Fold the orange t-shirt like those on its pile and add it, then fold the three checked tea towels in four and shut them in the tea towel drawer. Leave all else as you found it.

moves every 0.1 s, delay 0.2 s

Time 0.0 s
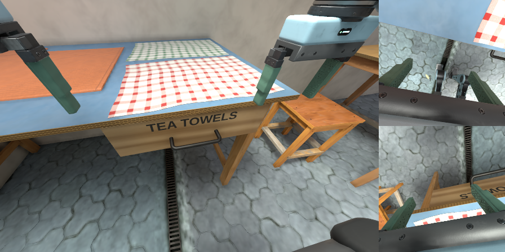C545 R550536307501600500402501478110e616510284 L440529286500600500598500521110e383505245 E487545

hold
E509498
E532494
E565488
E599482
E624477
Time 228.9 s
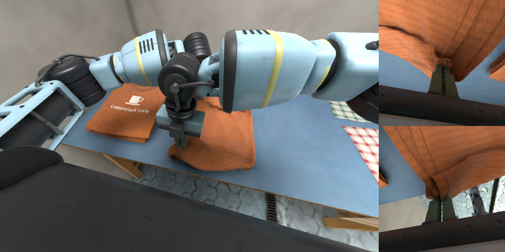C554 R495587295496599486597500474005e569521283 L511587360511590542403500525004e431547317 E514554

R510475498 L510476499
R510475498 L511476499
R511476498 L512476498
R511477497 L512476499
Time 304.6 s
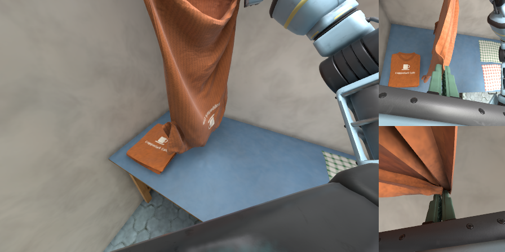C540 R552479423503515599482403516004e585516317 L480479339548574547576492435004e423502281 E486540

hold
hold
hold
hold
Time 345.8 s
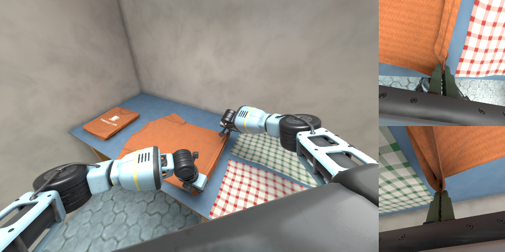C540 R571643410533582547415504553002e583566321 L509642311528596502583477449004e421581286 E486540

R499515501498500499500 L498515500
R497515503498500500500 L496515502
R495516502498500501500 L495515503500500501500
R495515503498500502500 L494515503501500503500
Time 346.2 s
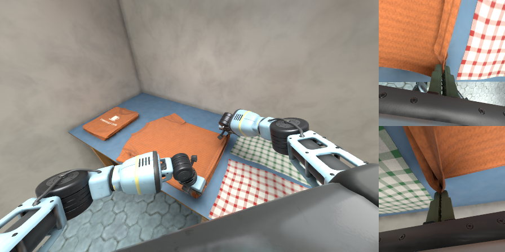C540 R571649410536582544416509553002e577570322 L510649311532595500582472449004e421585284 E486540

R495515503498500503500 L495515503503500504500
R495515503499500503500 L495515503504500505500
R496512503499501503500 L496511502503500505500
R497508502 L497507501502500504500
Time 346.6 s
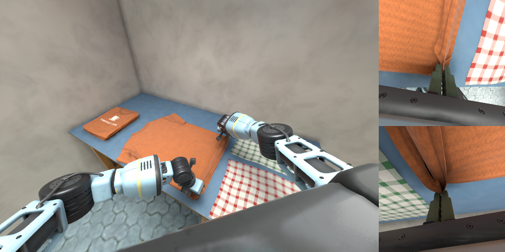C540 R569655411534585541415508553002e568576321 L507655313529596502583476449004e422587283 E486540

R498505500500500501500 L499504501
hold
hold
hold
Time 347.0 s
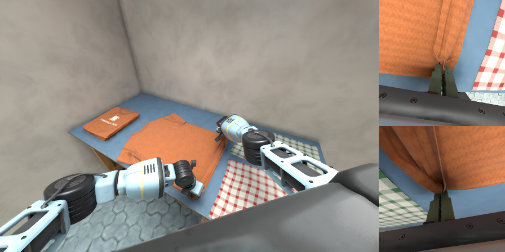C540 R568659412531586540416506553002e558580320 L506659314524597505584482448004e424588284 E486540

hold
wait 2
R501501499500500501500 L501500500501500501500
R503501499500500502500 L502501499502500503500
R505502498501500503500 L504501497502501504500
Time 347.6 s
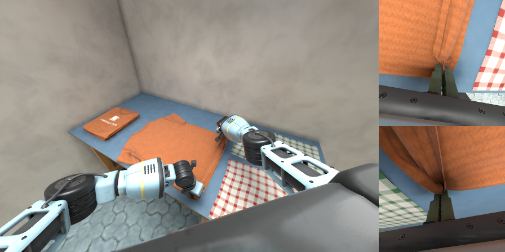C540 R568659412531586541415506553002e558580320 L506659313524597505584482448004e424588283 E486540

R506502497502500503500 L505501496503501504500
R508502496501500504500 L506500496503500504500
R507502496501500504500 L506500496503500505500e511496504
R506502496501500503500 L504501497502500504500e509496504
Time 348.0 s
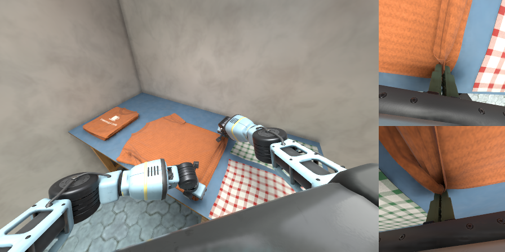C540 R569659411528586542415502553002e568578320 L508659312519598509584488447004e426588284 E486540

R506502497500500502518 L504501497502500503516
R508502496500500501500 L505501496502500504500
R510502496 L507502494503500505500
R507500498 L505501496
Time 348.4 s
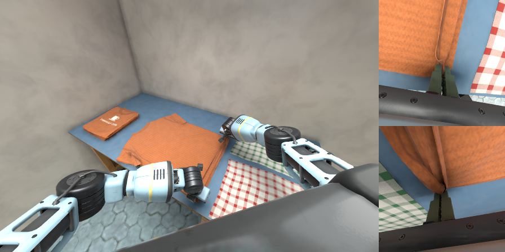C540 R571659410524587543415497553006e576577320 L509659311514598512585495447004e430587285 E486540

R504500498500500500524 L503500498501500501524
R505500497 L504499496
R509499496 L508499494
L507500495
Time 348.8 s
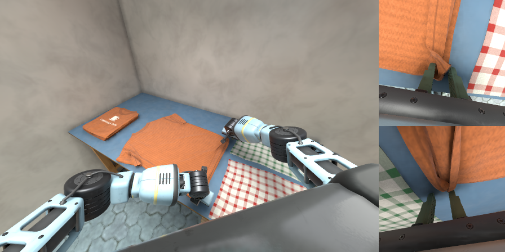C540 R574660409523587544415496553034e579576319 L511660309509598515585500447034e434587285 E486540

R503498498 L503499498
R500491498 L500491499501500499500
R499481497 L500481499503500498500
R498471495499500500500 L500471498505500497500
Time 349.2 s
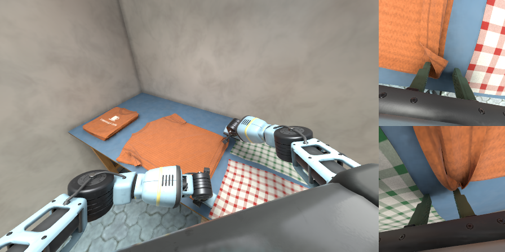C540 R576659407523587544415496553044e583575319 L514660307509598515585501447044e436587285 E486540

R498466492 L500466498506500495500e486485506
R498464488498500500500 L499465499507500495500
R498465484496500500497 L498467500508500495497
R498466481496500501500 L497468500508500495500
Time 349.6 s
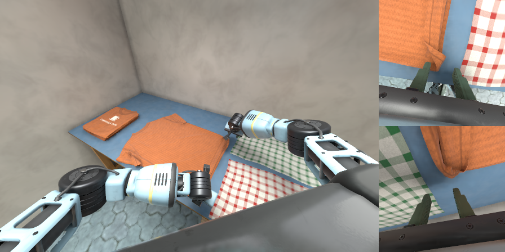C540 R576648405523587543415497553044e591567318 L514648306513597522585500447044e431583287 E486540

R497467477496500501500 L495469501508500495500
R498468474496500501500 L495471502508500495500
R498470473 L494474503508500495500
R498477476497500500500 L495480503507500496500e488491500
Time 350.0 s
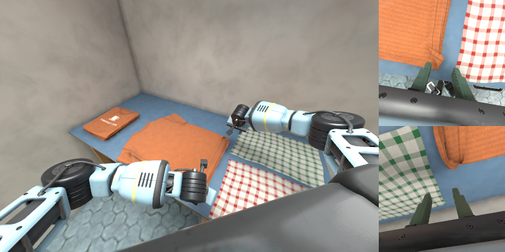C540 R575633397523589539415498553041e602558315 L512634307521592533585500447041e425578288 E486540

R498485482 L496487502504500497500e491492500
R499492491 L498494501502500499500
hold
hold
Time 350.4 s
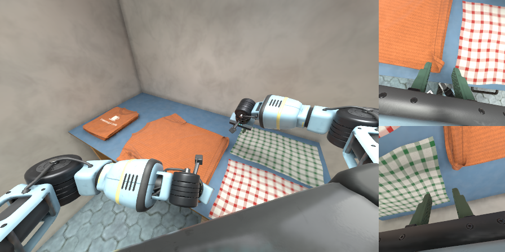C540 R574623387522591536415500553041e609553311 L510625308526587542585500447041e419574289 E486540

hold
R499501500 L500501500
R500510499498500500500e501509503 L500507499499500499500e498522497
R500522498e504523505 L500517498498500499500e499548496
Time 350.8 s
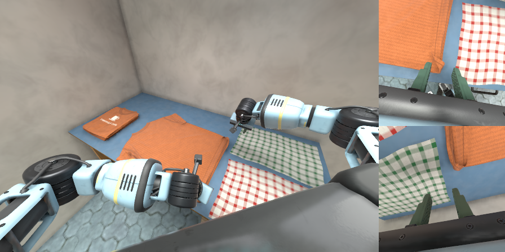C540 R574622386522591536415500553041e610552311 L510625308526587542585500447041e419574289 E486540

R501532497497500500500e508536506 L500526498497500500500e501565496
R501528500e509539504 L501527500e504566495
R501523501e508536503 L501524500501500500500e505559494
R500520500e507533502 L501521500e506552494
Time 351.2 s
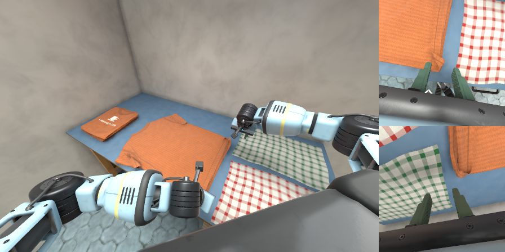C540 R576627379522592532415502553041e613557306 L512628301527588539585498447041e421587280 E486540

R500516501e506529502 L500518501e506545496
R499515501501500500500e505528502 L500517501501500500500e507542496
R500515502e505529501 L499517501e508542494
R500514501501500500500e504530500 L500516501502500500500e511544491
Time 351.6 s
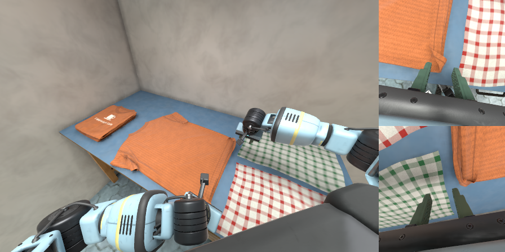C540 R578626369522592533415502553041e618561297 L514627291527588540585498447041e426599268 E486540

R500510502502500500500e504529500 L500512502e514543491
R500502502e503520499 L500505502501500501500e514532489
R500498501e501509499 L499499501501500501500e509515492
L500498500
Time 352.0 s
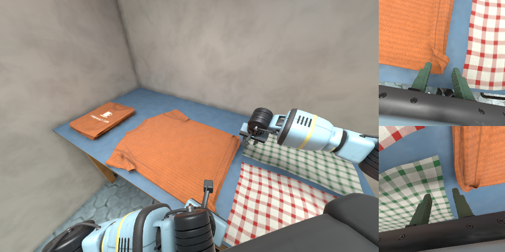C540 R580620363522591535415501553041e622562291 L516622285527587541584499446041e431607258 E486540

R499503499500500500500
R499502500
hold
R500501501500502502500 L500501500499498500500
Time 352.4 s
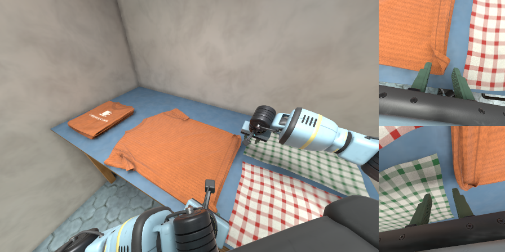C540 R580618363522591535415500553041e622563290 L516620284527587542584500446041e434609256 E486540

R499501503500505504500 L500501501498497500500
R499501505500509506500 L501500502496495500500
R498501506499512509500 L501499503495494500500
R498501507500513510500 L501499503494493500500
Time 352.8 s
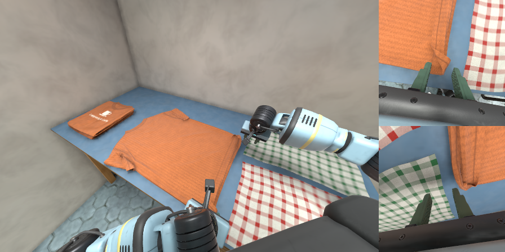C540 R580618364521591535417498556041e622563290 L516621285526587542586500448041e435609256 E486540

R498501507500513510500 L501500504494492500500
R497501507500513510500 L501500503494493500500
R497500507500513510500 L500500504494493500497
R497501507500513510500 L501500503494493500500e507496504
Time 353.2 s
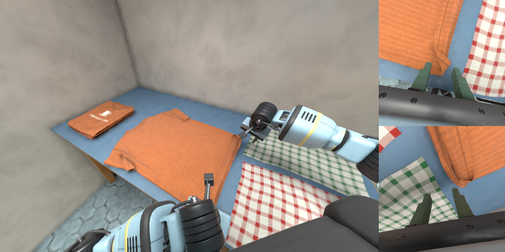C540 R579618366514594532430487570041e621564291 L516620286522591537590496458041e439609256 E486540

R497501507500513510500 L501500503494492500500e504491510
R497501507500513510500 L500500504494492501500e501489512
R497500508500513510500 L500501503494493501500e501489512
R497500508500513510500 L501500503495493500500e500488512
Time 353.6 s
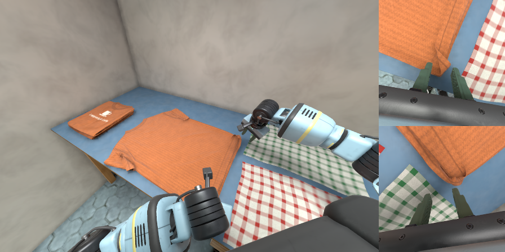C540 R577618369506595530447478582041e620565292 L517620288518594531595492468038e442608258 E486540

R496501507500513510500 L501500503494493500500e499489512
R496500507499513509500 L500500504494493500500e499488511
R497501507498513509500 L500501504494492500500e499488511
R496500507498514508500 L500501503495492501500e500487511
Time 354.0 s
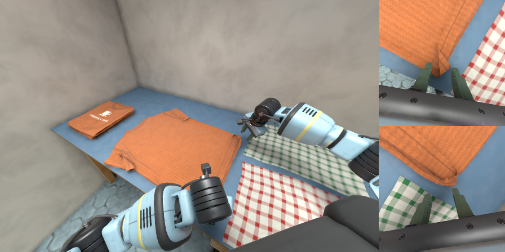C540 R576618373497595530468471590041e619566292 L517620289514596524597491480038e442603263 E486540

R497501506496514506500 L501501503495492502500e501487511
R497501506495514505500 L501501503496492501500e501486511
R497503506494514505500 L500502504496492501500e500487510
R497504506494515505500 L499502504495492502500e500487509
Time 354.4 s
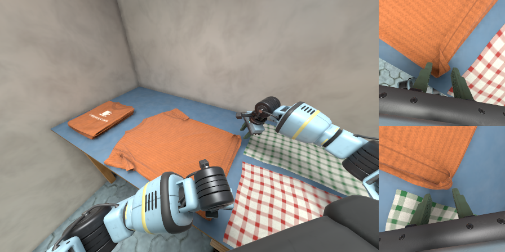C540 R575618376492596527491472596041e616567294 L517620291510598518599491492038e442597268 E486540

R496503507494515505500 L500502503495492502500e501486509
R496503506494514504500 L501502503496492501500e500486509
R497504506495514504500 L500502504496492501500e500487509
R496505506495514505500 L500502503495492502500e501487509
